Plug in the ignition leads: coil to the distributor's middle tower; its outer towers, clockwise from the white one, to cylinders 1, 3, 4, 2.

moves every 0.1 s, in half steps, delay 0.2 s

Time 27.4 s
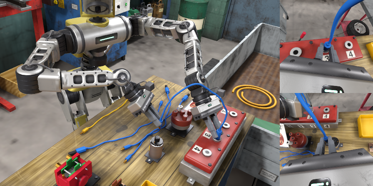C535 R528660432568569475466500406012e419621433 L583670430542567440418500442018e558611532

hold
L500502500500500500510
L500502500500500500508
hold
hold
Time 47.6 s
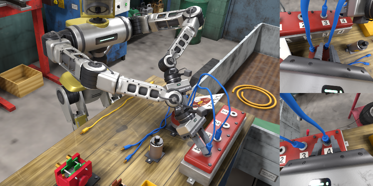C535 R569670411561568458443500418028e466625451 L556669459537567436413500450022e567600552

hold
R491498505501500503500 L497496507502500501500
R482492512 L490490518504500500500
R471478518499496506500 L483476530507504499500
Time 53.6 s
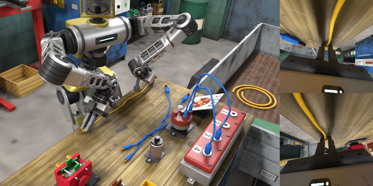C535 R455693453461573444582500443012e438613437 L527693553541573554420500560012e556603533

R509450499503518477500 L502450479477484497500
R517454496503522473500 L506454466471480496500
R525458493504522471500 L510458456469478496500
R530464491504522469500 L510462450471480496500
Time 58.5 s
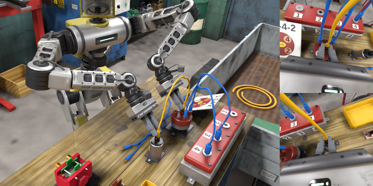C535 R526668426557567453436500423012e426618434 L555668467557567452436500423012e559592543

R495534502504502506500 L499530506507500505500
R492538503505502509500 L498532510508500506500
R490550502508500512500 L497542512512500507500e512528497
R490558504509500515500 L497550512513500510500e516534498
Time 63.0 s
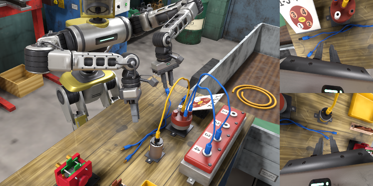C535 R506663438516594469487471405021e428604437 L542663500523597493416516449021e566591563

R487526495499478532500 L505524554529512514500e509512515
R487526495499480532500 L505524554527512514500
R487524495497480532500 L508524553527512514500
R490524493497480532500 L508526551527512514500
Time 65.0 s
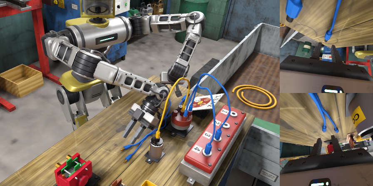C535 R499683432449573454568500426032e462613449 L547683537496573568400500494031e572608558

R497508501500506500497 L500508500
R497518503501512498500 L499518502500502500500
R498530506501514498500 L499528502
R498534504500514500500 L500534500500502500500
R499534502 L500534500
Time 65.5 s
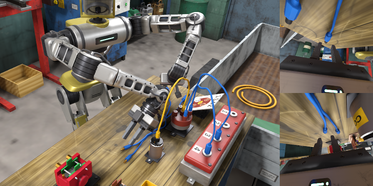C535 R499685432448573456564500424029e462615449 L547685537496573568400500494031e572609558

R500530500 L500532500
R500520500 L500522500
R499512502 L500512500
R500504500
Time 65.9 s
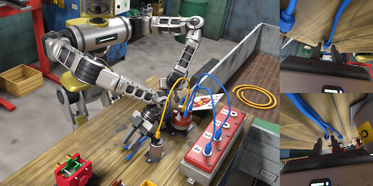C535 R498692433445573459560500420029e464620449 L546692537496573568400500495031e572613556

hold
hold
R500502500501500498471 L500502500500500500469
hold
hold
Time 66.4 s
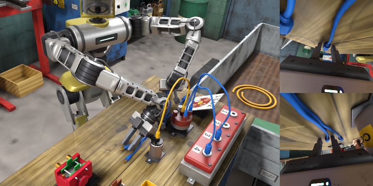C535 R498693433445573459560500420029e464621449 L547693537497573568400500495031e572614556

hold
hold
hold
R500490500 L500490500
R500478500500502500500 L500476500498500499500
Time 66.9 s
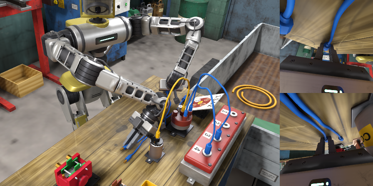C535 R498693433446573459560500420012e464621449 L546693537497573569400500495019e572614555

R500460500501506492500 L501460498490498498500
R501452503503508484500 L502452496482496497500e502458540
R503450512505512474500e463454480 L510448482475494493500e499454543
R505456524505516467500 L520450469471494492500e500464546
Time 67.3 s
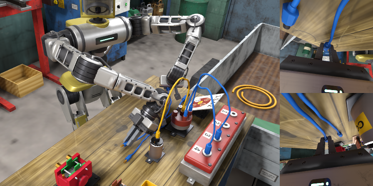C535 R498689433446575461558499419011e462618448 L547688537497575566400501495019e573611558

R511460531506518466500 L530452456466494492500
R517464531506518466500 L538454447466494492500
R527468533506518466500 L547456435467494490500
R534470532506518466500 L552458429467494490500
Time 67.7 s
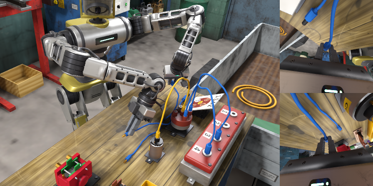C535 R500678438463588469546488412012e453610444 L551676530499589546401504489019e573603568

R540472534506518466500 L555460421465494491500e496484505
R546472535506518466500 L560464417465492491500e494486498
R550476536506516466500 L562466411465492490500e496492490
R552478535506516466500 L563470407465494490500e497500481
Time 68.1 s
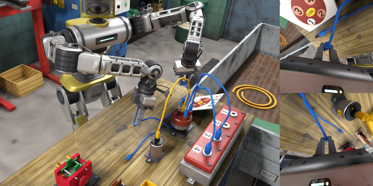C535 R508671445483596476530482406012e448606442 L562668514503597523402507483019e572600571

R555478534506516466500 L564474406465494491500e499502478
R558480533506518466500 L564478406465494491500e498504475
R558482533504518465500 L561482404465494491500e497508471
R558484533504516465500 L558486405465492490500e497512471
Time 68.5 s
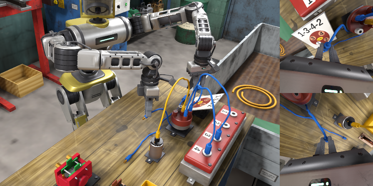C535 R519666453505598481513480403012e448605442 L576661494508600499403508476019e571599568

R557484531506516466500 L554488408465492490500e498514469
R555486528507516464500 L549490410465492491500e497516471
R552490526507518464500 L543496414465494491500e497518471
R548492525506518466500 L535500417465494490500
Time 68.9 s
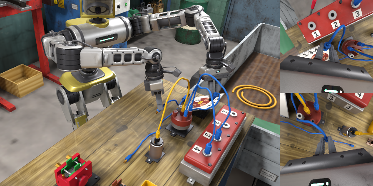C535 R531663459527595482496482402012e449605443 L588658475515596475405507469019e571602561

R546492520504516465500 L526504424465494490500
R542494518504516465500 L518506432465494491500
R536498513506518466500e501508498 L510506441465492491500
R528500510506518466500 L503508451466492492500
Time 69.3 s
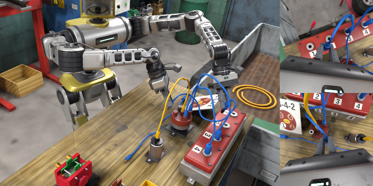C535 R542661464548585480480489403012e451607443 L595658458523585453407505463019e570606555

R517504505504514469500 L499508471470496494500
R506506501503510477500 L498510488478496495500
R503504499503506488500 L498506499488498497500
hold
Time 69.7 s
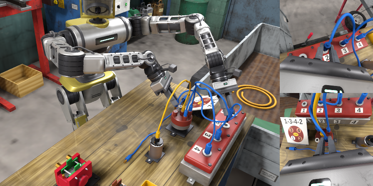C535 R547662466564573477468499405012e451610443 L596659449530571436409501458019e571609555

L500500500
hold
hold
R499500497497500492500 L499502502496500498500e501496503
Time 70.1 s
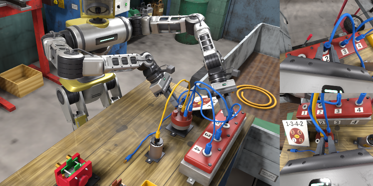C535 R547662466566571476466501406012e450611442 L596660449531569434409500458019e571610556

R499502497495500487500 L499504502e500494504
R498506499496500490500 L499506502
R500508500 L500508500498500499500
R500510500 L500510500
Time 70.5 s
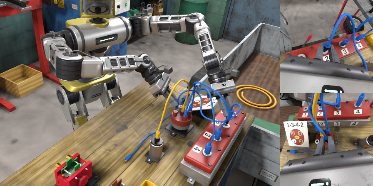C535 R547662465569568475466500406012e449612441 L596660449531567433409500458019e572609557

R500510500 L500512500
R500514500 L500514500
R500516500 L500516500
R500514500 L500514500
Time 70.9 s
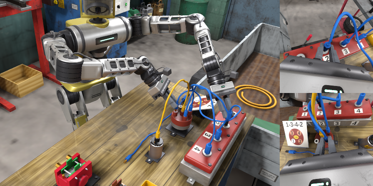C535 R547664465571566474466500406012e449614441 L596663449532567433409500457019e572610557

R501514498 L500514500
L500508500
L500504500502500501500
hold
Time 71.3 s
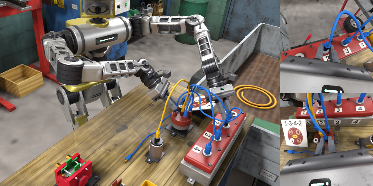C535 R547667466571566475466500406012e449616441 L596665449532566432409500457019e572611556

hold
R499504497 L500514500
R499506497499502502500 L500526500
R498514499500502504500 L499536502504500502500
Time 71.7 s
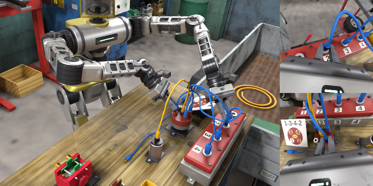C535 R547667466571566475466500406012e449616441 L596665449531567433410500457019e572612556

R498522499 L499540502
R496532498501500507500 L498552504507500503500
R494536499504500510500 L499560508511500505500
R492544499505500513500e506504502 L498566510515500506500
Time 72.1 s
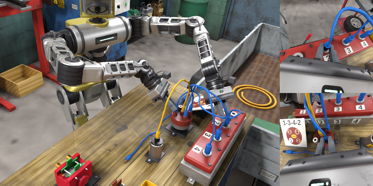C535 R547668466571566474465500406012e450617441 L596668449532566432409500458019e572613556

R491554501504500515500 L497568512517500507500
R489558500 L497576512
R489562500506502518500 L496580514518498508500
R489562500507502518500
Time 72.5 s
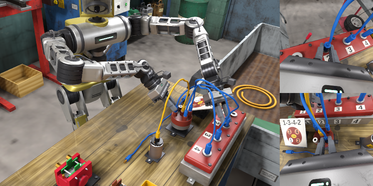C535 R547668466571566474466500406012e450617441 L596670449532567432409500458019e572615555

R489558500 L497574512517500507500
R494532498504500510500 L499542506508500506500e499502497
R499504497503500503500 L499508502501500503500e500490504
R501496498501500503500 L500498500499500502500
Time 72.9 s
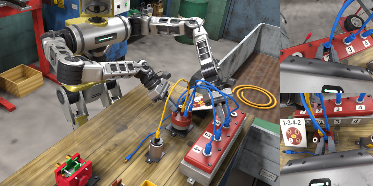C535 R547668466571565474465500406012e450617441 L596670449532567432409500458019e572615555

L500496500
R498504499499500502500 L499506502502500501500
R496512498501500503500 L498518504504500502500
R496510498 L499514502
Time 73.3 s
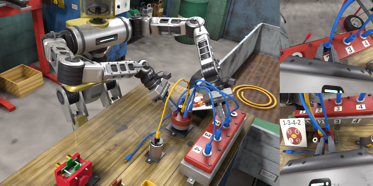C535 R547668466570566474466500406012e450617441 L596670449531567432409499458019e572614556

R498506499501500503500 L499510502
hold
hold
R501500498500500500500 L501500498500500500500
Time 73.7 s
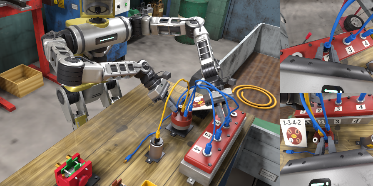C535 R547668466571566475466500406012e449617441 L596670449531567432409499458019e572614556

hold
hold
hold
R500500500 L500500500
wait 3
R500500500500500500510 L500500500500500500510
R500500500500500500509 L500500500500500500508
hold
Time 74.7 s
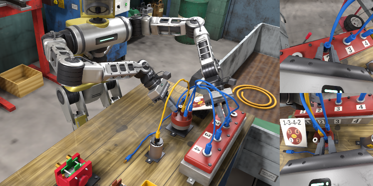C535 R547668466571566475466500406012e449617441 L596670449531567433409499458020e572614556

hold
R497500501 L499500502
R488494503499500502500 L495496511502500501500
R478486506498500504500 L491488522504500500500
R465472511496494509500 L483474534509504499500
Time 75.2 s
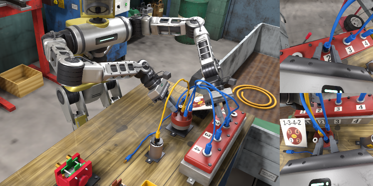C535 R547668466570566475466500406021e449617441 L596670449531567433409499458027e572614556

R455464513494488515500 L479466543515508500500
R454466511489484521500 L481468550522510499500
R455476503487480525500 L484478554527512498500
R459484495486478527500 L486486557529514497500
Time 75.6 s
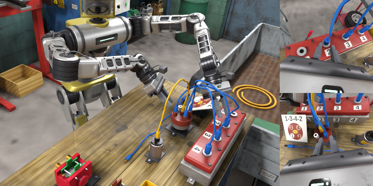C535 R540663468567570476470496405021e445611440 L593665456529571436408502460027e573610561

R460490487486478529500 L485490556529516497500e497476523
R460496481486478529500 L483496556529514499500e496476520
R463500475486478529500 L481500555530514500500
R465504470486480529500 L481504555531514498500
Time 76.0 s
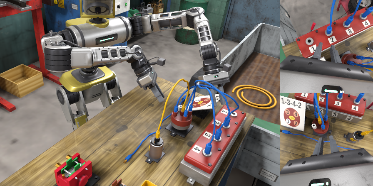C535 R531659467556579478487482403021e441603440 L589661468525582449405511471027e573604567

R466508468486478529500e488484502 L482508553529514497500
R467512464486478529500 L480512552529514499500
R469514461486478527500 L478512552529514499500
R471516457486478527500 L478516552529514497500
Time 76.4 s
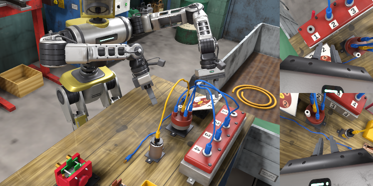C535 R523659461542588477508471405021e437600440 L586661480522591465403517484027e572601570

R469518454486478529511 L479518550529514497505
R471520455486478529500 L480520548529512497500
R472522453486478529500 L480520548531512498500e495490491
R475524452486480529500 L478520547530514500500e494490489
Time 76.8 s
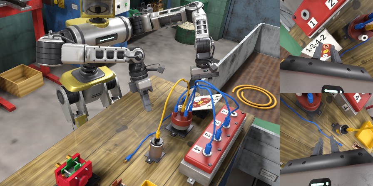C535 R517662454530592475527466410023e435599440 L581664489521596481402521497027e572600571

R475524452486480527500 L479520545529514499500e496494490
R477524453485478526500 L479524545529514497500e497496488
R477524453484478528500 L479524543529514497500
R478524456486478529500e516500504 L481522540529514499500
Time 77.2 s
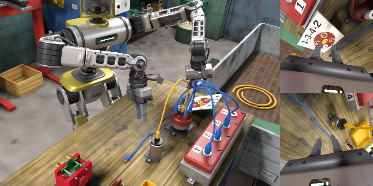C535 R511667444515594469547466419032e436600440 L577668499521598500403521511032e571598569

R480524455486478527500e514500504 L484522539529514499500
R482524455486478527500 L482522536529514497500e500512478
R481524457486478529500 L483522534529514497500e503522477
R484522461486478529500 L484522532529514499500e500520474
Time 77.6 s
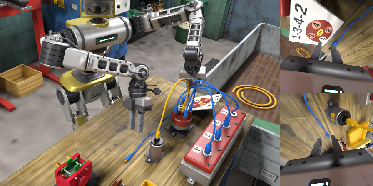C535 R506672433500591459569470434032e439601440 L573674510524595520406518527032e571598566

R486520466485478526500 L487520529529514499500
R487520469485478526500 L488520528529514497500
R488520471486480527500 L491518522529514497500
R491518476486480527500 L494516519529514497500
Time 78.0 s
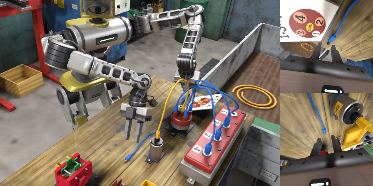C535 R503677425490586451582479447032e443603441 L570678516528589535409513539032e571602561

R493516482486478527500 L496514514529512499500
R496512490488482523500e517522501 L498512510524510499500
R498510495490486518500 L500510504518508499500
R500508500 L500506500509506499500
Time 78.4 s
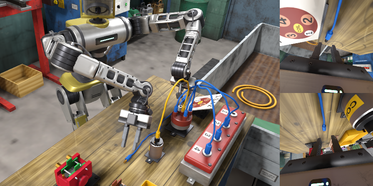C535 R500681420483578440592491462032e448605442 L568681520534579550414505550032e569604552

L500502500
R500500500500500500500
hold
R500502500 L500502500
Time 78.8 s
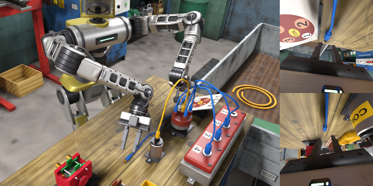C535 R500683419480573434595499470032e449607442 L568683521537573557416500555032e567606549

R499510502500502500500 L500510500
R498520504502506501500 L499520502
R498528504502506501500 L501528503501502498500
R501534503500506500500 L501532503
R499536502 L499532502
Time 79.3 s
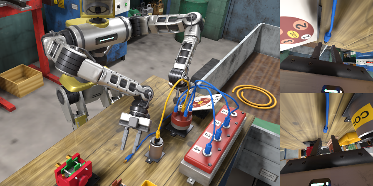C535 R500685419479573435595500469032e450609443 L568685521537574557416500555032e568607548

R500530500 L500530500
R500520500 L500520500
R500510500e497512497 L498510499
R500504500e495510496 L498504499
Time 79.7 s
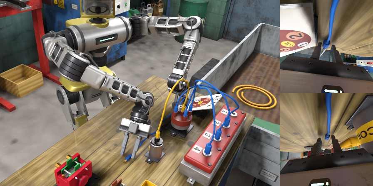C535 R500692419477573436594500466032e453613443 L568692522538573557417501556032e568611546

hold
hold
R500502500503500499468 L500502500499500502468
hold
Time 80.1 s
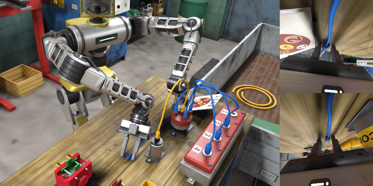C535 R500693419477573435594500466032e452615442 L568693522539573557417501556031e568611546

R500502500500500500500
hold
hold
hold
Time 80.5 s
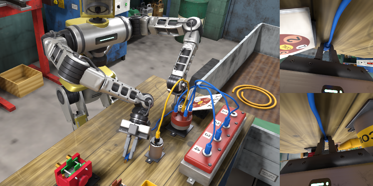C535 R500693419477573436594500466013e452615442 L567693522538573557417500556018e568611546

R500490500 L501490498
R500478500501502498500 L501478498498500499500
R500460500503506493500 L500460500492496499500
R501450503506512485500 L498450499486490498500e503462529
R507450509509518480500 L503450493479484498500
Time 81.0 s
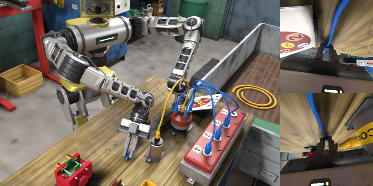C535 R500691419477573436594500466013e451614442 L568691522538573556417501556018e568610547

R510454517511522474500 L508454486474480495500
R516458524510524472500 L512458481472480495500
R519462532510524472500 L515460476469480496500
R525468539510524472500e493482501 L520464469469480496500
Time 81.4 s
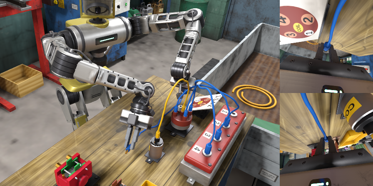C535 R501682421480579442590491457013e446609441 L568682521535579550413508548018e569603554

R528470542513524471500 L525468467469480496500
R531474546513524471500 L526470465469480496500
R532476548510524472500 L527472462471480496500
R536478554510522472500 L531472459472480495500
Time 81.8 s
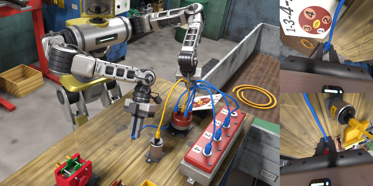C535 R506673429489587452575475439013e444606440 L572673514531589534407521529018e570599561

R537478555513522471500 L533476458470480494500
R539482556513524471500 L533478458469482496500e500494511
R539484556512524472500e516494509 L534478456469482496500
R541484557510524472500e518494510 L537480455469480496500
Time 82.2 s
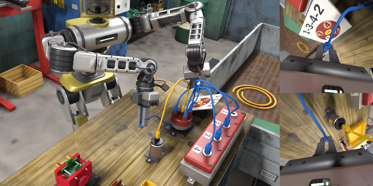C535 R512669439499591459559467427013e445605441 L578668507530593521405528512018e571599565

R543484557511524470500e518496510 L537482453469480496500
R544486556513524471500 L537484453469480496500
R544488554513522471500 L537484453469480496500
R545488552511524470500 L537484455469480496500
